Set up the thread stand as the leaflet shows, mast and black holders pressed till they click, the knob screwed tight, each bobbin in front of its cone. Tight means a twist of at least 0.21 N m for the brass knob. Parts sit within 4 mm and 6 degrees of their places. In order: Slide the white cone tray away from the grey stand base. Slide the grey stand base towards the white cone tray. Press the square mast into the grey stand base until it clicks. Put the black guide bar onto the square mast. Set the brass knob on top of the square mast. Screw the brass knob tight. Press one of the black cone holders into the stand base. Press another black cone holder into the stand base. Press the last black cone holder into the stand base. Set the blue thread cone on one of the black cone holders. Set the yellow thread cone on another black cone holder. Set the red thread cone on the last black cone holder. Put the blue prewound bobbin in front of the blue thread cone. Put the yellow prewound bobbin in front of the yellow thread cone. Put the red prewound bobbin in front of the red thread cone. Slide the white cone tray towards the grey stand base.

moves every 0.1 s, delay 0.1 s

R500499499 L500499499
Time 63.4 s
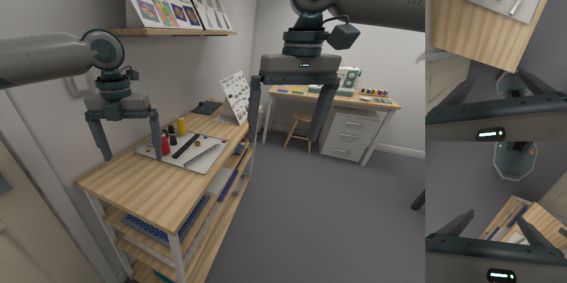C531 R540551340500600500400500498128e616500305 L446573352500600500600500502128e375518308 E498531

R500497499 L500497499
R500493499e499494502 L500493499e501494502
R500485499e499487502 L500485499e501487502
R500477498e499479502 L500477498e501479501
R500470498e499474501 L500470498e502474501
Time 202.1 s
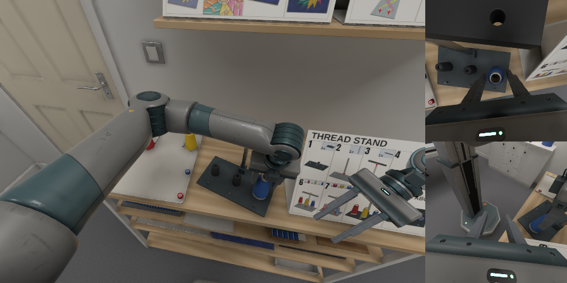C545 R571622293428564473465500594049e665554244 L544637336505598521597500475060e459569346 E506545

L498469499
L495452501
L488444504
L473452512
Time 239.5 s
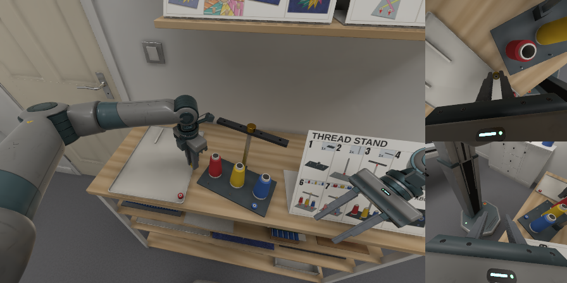C545 R572622293428564473465500593049e666554243 L483643359500600501570501429019e400573339 E506545

L548494447500488500500
L548495447500488499500
L547497448500488499500
L542502453499488499500
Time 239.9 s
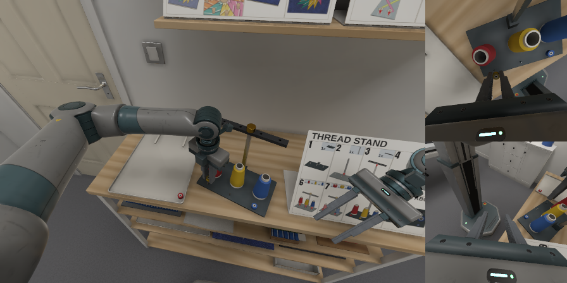C545 R572622293428564473465500593049e666554243 L498642342500600501579501439019e414575344 E506545

L535507461499489500500
L523512473499492500500
L513514484500495500500
L504510493
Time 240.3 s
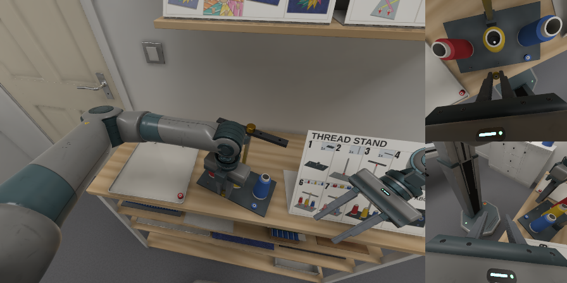C545 R572622293428564473465500594049e665554244 L511644329500600501586501449019e428580345 E506545

hold
L499502499500499499500
hold
hold
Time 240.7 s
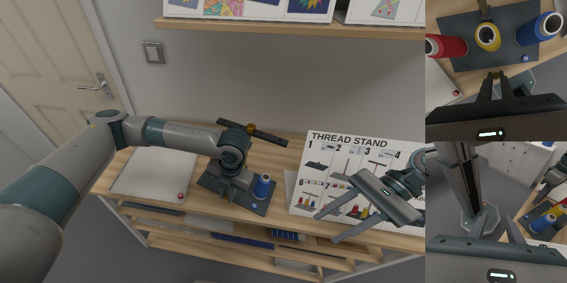C545 R572622293428564473465500594049e666554244 L512647327500600501587500451019e429582345 E506545

hold
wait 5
L505499508
L509499517
L511499520
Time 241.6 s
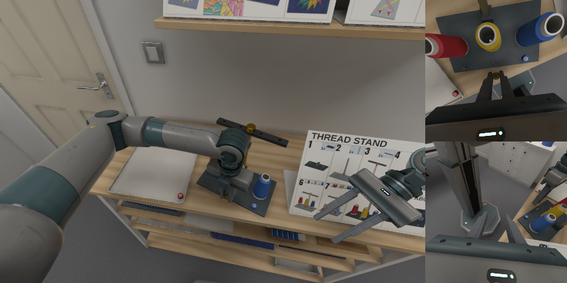C545 R572622293428564473465500594049e666554244 L512647328500600501587500451019e429582345 E506545

L509500517
L505504511
L502508505
L500510501
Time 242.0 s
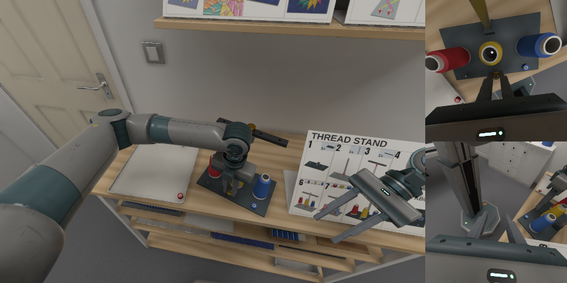C545 R572622293428564473465500594049e665554243 L516647334500600500587500451019e431582345 E506545

L500509499
L499506499
hold
L499501499
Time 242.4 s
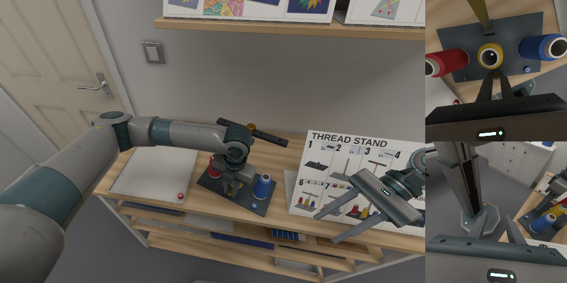C545 R572622293428564473465500594049e666554243 L516650334500600501587500451019e432584345 E506545

hold
hold
L499503499
L499506499
L499508499
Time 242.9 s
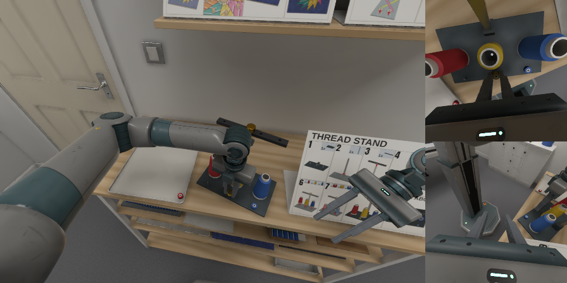C545 R572622293428564473465500594049e666554244 L516651334500600501587500451019e431584345 E506545

L499507499
L499505499
L499502499500500500513
hold
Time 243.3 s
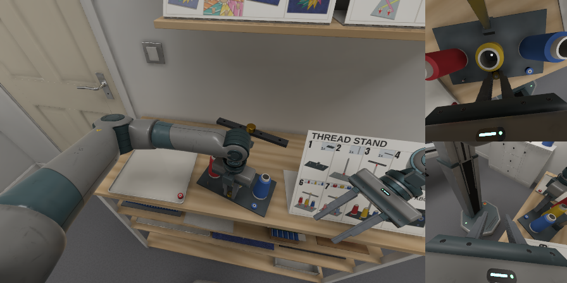C545 R572622293428564473465500594049e666554243 L516653334500600501587500451019e431585344 E506545

hold
hold
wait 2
L499485500e502488504
L497473500500501500500
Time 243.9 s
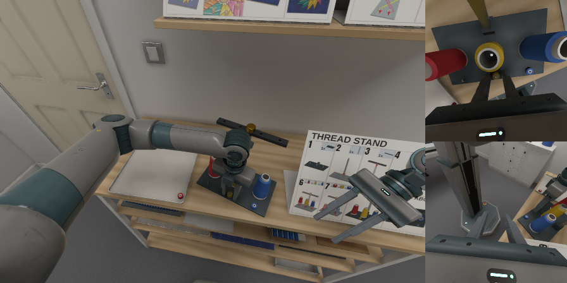C545 R572622293428564473465500594049e666554244 L516654334500600501587500451032e432586344 E506545

L488468499500507500500
L477474498500515500500
L467484498500521500500
L462491499500524500500
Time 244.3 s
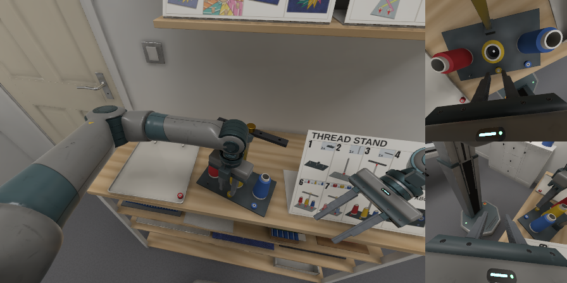C545 R571622293428564473465500594049e665554243 L512645334500600501582500443032e429579346 E506545

L460496498500525500500
L460499498500525501500
L461500498500525501500
L461500498500525501500
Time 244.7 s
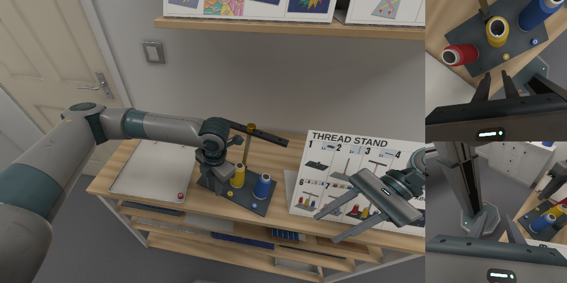C545 R572622293428564473465500594049e666554243 L500643334501600501564500423032e417576344 E506545

L460499498499525500500
L460499498499525500497
L460499498500525500500
L460500498500525500500
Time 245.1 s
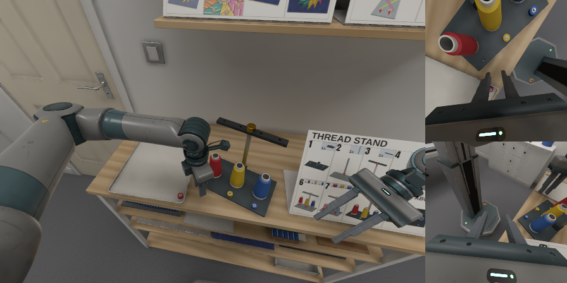C545 R572622293428564473465500594049e666554243 L488643334501600500540500408029e404574341 E506545

L460500499500525500500
L461500498500525501500
L467499498500521501500
L474499498500516500500
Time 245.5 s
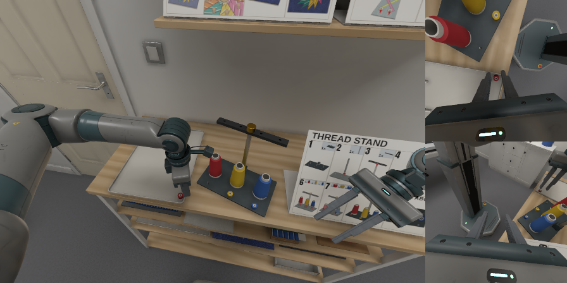C545 R572622293428564473465500594049e666554243 L477644334501600500516500401029e392571336 E506545

L484499499500510500500
hold
hold
hold
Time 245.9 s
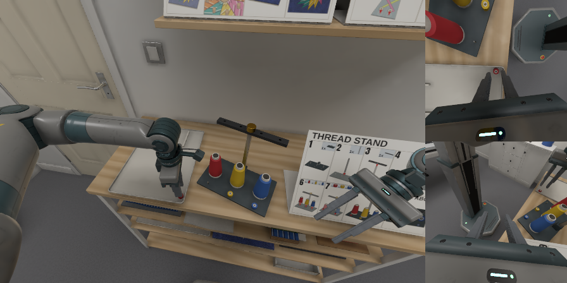C545 R572622293428564473465500594049e666554243 L470644334500600500501500400029e385570333 E506545

hold
hold
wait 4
L499505500500500500489e502499501
L499511500500500500479
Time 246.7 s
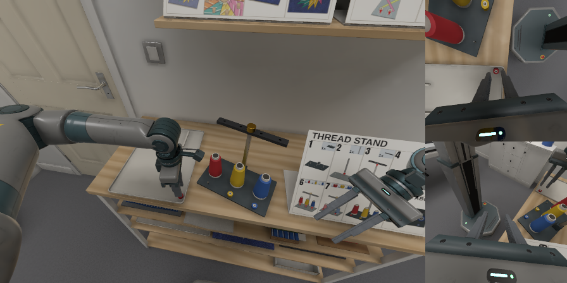C545 R572622293428564473465500594049e666554243 L470644334500600500501500400028e385570333 E506545

L499516500
L499518499
L499516499
L498515499
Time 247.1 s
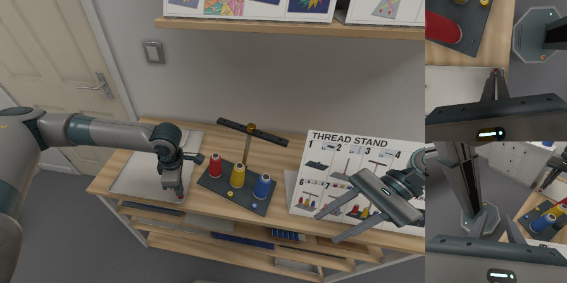C545 R572622293428564473465500594049e666554243 L470649334500600500501500400007e386571333 E506545

L499512499
L498509500500500500503
L497505502500500500503
L494502505
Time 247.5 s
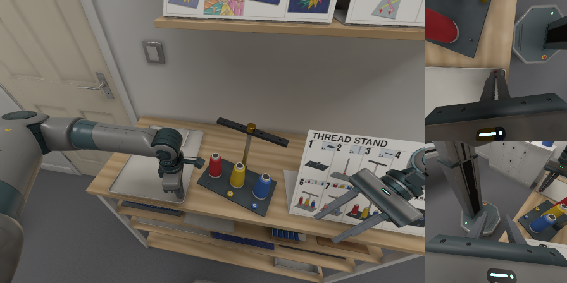C545 R572622293428564473465500594049e666554243 L470652334500600500501500400008e386574332 E506545

L493501506
L493500506
L495496504
L496491502500500500511
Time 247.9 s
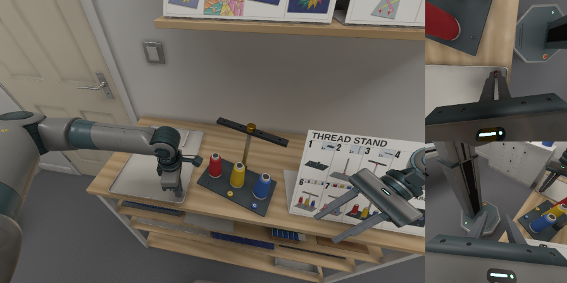C545 R572622293428564473465500594049e666554244 L468652336500600500501500400009e384574332 E506545

L499482500
L500477498501500500508
L501477497
L500482497500500500500
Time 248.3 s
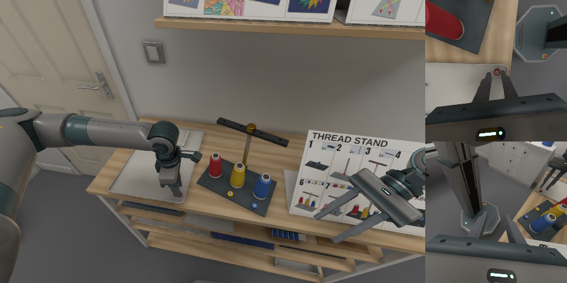C545 R572622293428564473465500594049e666554243 L468647336500600500501500400028e384571331 E506545

L500491498
L500498499
L499503499
L499504499
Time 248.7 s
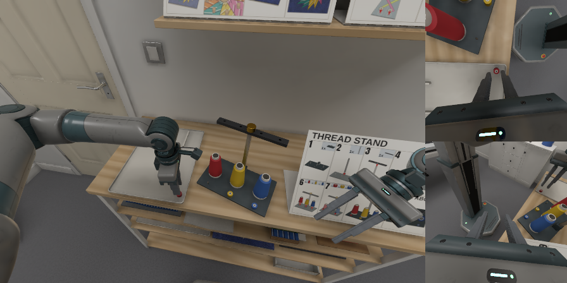C545 R572622293428564473465500594049e666554243 L468645336500600500501500400028e384569332 E506545

L499503499
hold
hold
hold
L499508499
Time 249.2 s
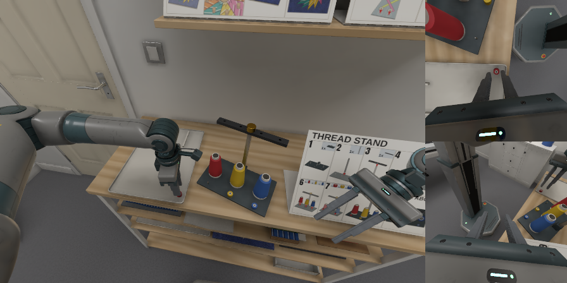C545 R572622293428564473465500594049e666554243 L468646336500600500501500400028e384570332 E506545

L499516499
L499522498
L499522499
L499518499
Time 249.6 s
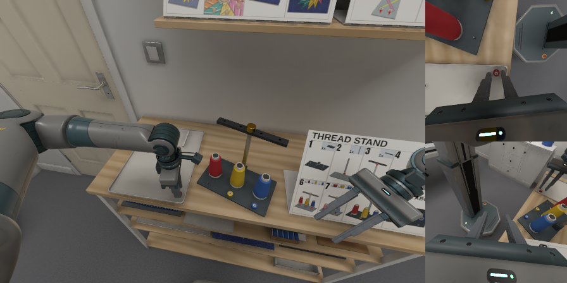C545 R572622293428564473465500594049e666554243 L468651335500600500501500400028e384572331 E506545

L499513499
hold
L500503499
hold
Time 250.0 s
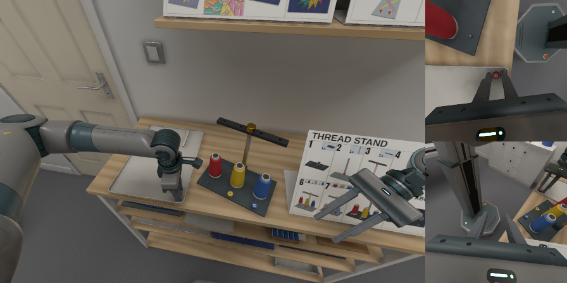C545 R572622293428564473465500594049e666554243 L468655335500600500501500400028e384576331 E506545

L499500499500500500472
hold
hold
hold
hold
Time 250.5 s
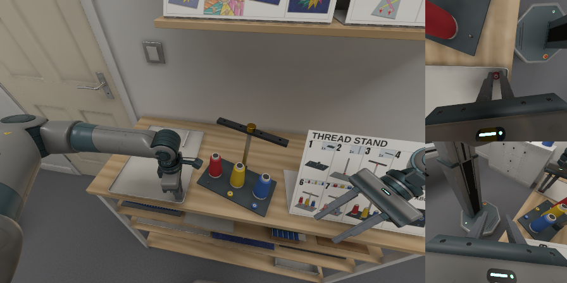C545 R572622293428564473465500594049e666554243 L468655335500600500501500400018e384576331 E506545

hold
L502491500501496500500
L506483501501492500500
L511481501500486500500
L514485501500481500500
L516491502500478500500e516498510
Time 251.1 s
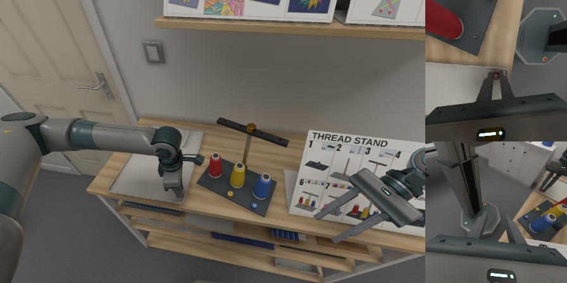C545 R572622293428564473465500594049e666554243 L470651336500600501508501400018e386575332 E506545

L517494502500477500500
L517496502500477500500
L517496502500477499500
L517497502500476499500
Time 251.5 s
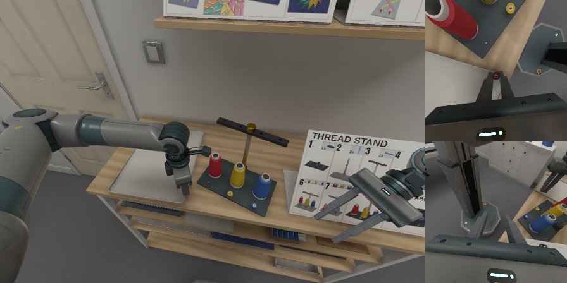C545 R572622293428564473465500594049e666554243 L475649337500600500532500405018e391574335 E506545

L517496502500476500500
L518497502500476500500
L518497502500477500500
L517497502500477500500
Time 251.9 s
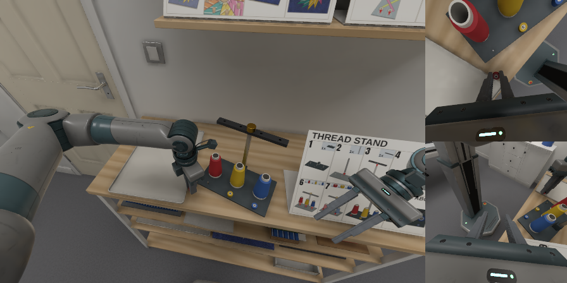C545 R572622293428564473465500594049e666554243 L481648337500600500553500415018e397576337 E506545

L517496502501477500500
L517496502501477500500
L516497502501477500500
L514497502500481499500
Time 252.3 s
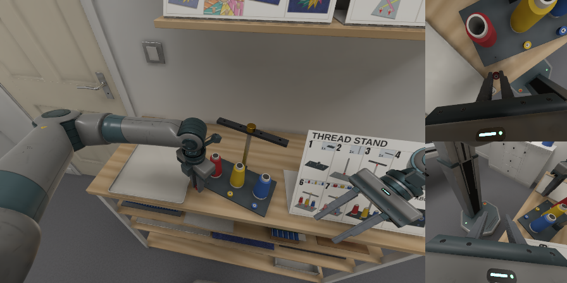C545 R572622293428564473465500594049e666554243 L487647338499600500576500435018e403578339 E506545

L510498501500485499500
L506498500
hold
hold
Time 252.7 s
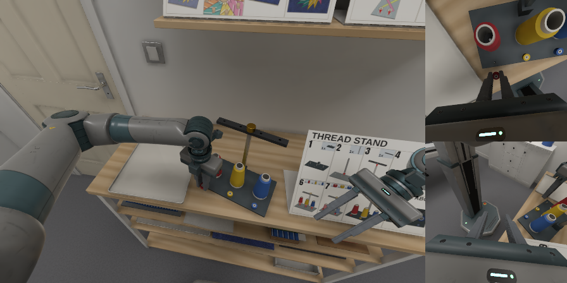C545 R572622293428564473465500594049e666554243 L491647339500600500586500449018e406579340 E506545

hold
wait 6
L504499509
L509499517
L511499521
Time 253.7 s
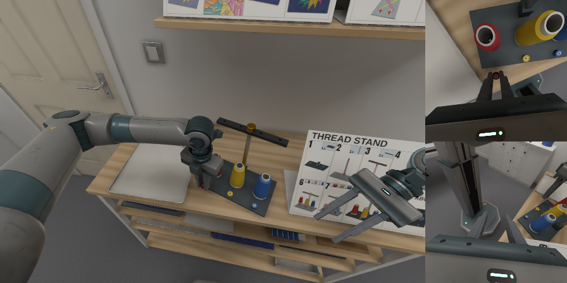C545 R572622293428564473465500594049e666554243 L492647340500600500587500451018e407580341 E506545

L510500518
L506504511
L502509505
L500511501
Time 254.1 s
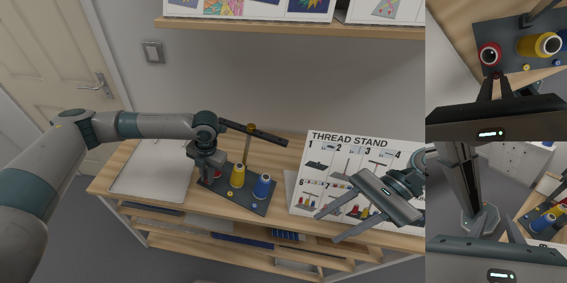C545 R572622293428564473465500594049e666554243 L495647346500600500587500451018e410579342 E506545

L499510499
L499506499e502501500
hold
hold
